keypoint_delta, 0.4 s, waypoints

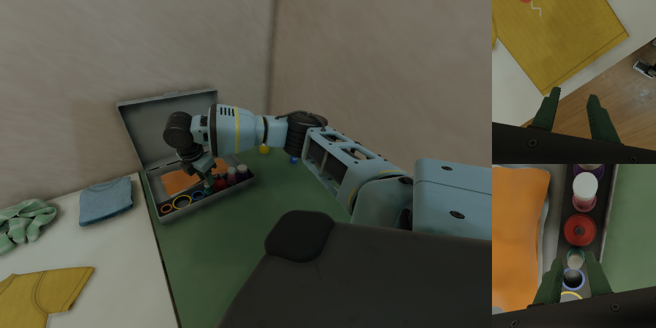R -131 404 449, 15 97 21, 80 1 -59, 30. L -410 318 -149, -16 98 13, 94 19 -29, 37. Base. Head -53 37. Camera 1264, 0 60 80, 100 0 0

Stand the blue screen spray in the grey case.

R541456529505502502505501488 L500500500 B500500500 E500500
